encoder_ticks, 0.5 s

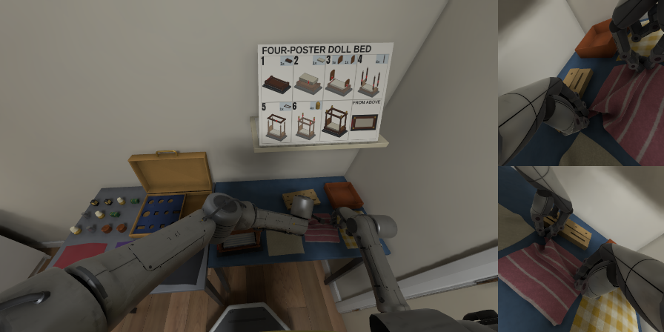R joints -9 20 7 107 28 -64 -7, 469 -437 26, -1 5 -100, 100 5 -1, 0, tips 18 49 132, 25 60 136, 7 57 134, -11 47 60. L joints 62 -15 -105 48 31 -45 81, 544 -293 17, -1 4 -100, -86 52 3, 2, tips 17 -41 134, 25 -60 135, 7 -59 135, -11 -43 72. Torso joints 864. Base. Head -4 45. Camera 135 -9 785, 70 -5 -71, -7 -100 0
1942,2273,2129,3268,2367,1324,1973,0,18,49,132,25,60,136,7,57,134,-11,47,60,2756,1877,853,2597,2397,1532,2968,2,17,-41,134,25,-60,135,7,-59,135,-11,-43,72,864,0,0,2048,2003,2560

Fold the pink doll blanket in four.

1922,2273,2122,3290,2374,1323,1965,0,19,65,125,23,48,131,6,50,130,-11,47,60,2754,1874,851,2589,2400,1533,2966,4,17,-41,134,26,-64,137,7,-59,135,-11,-43,72,863,0,0,2048,2003,2559
